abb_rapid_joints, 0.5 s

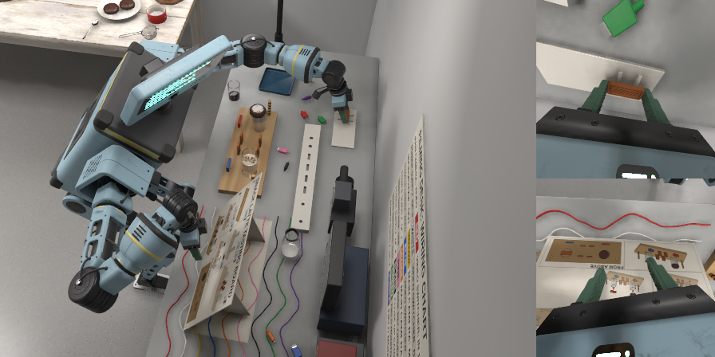R joints 79 86 -14 139 106 -106 38, 340 -365 150, 13 2 -99, -25 97 -1, 72. L joints 124 35 -89 53 83 -71 18, 747 351 30, 34 -1 -94, 1 100 0, 59. Torso joints 280. Base. Camera 621 -1078 1492, -7 59 -80, 99 15 2
T_ROB_R: MoveAbsJ [78.7,86.3,-14.2,138.6,105.9,-105.7,38.1], vmax, fine, tool0;
T_ROB_R: g_MoveTo 72.0;
T_ROB_L: MoveAbsJ [123.6,34.9,-89.1,52.6,83.2,-70.7,18.2], vmax, fine, tool0;
T_ROB_L: g_MoveTo 59.0;
Set_torso [280.2];
Set_base [0.0,0.0,0.0];

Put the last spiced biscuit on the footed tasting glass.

T_ROB_R: MoveAbsJ [78.5,86.4,-14.2,138.6,105.7,-105.4,38.0], vmax, fine, tool0;
T_ROB_L: MoveAbsJ [130.0,40.8,-91.1,75.3,82.2,-76.8,34.9], vmax, fine, tool0;
T_ROB_L: g_MoveTo 57.9;
Set_torso [281.1];
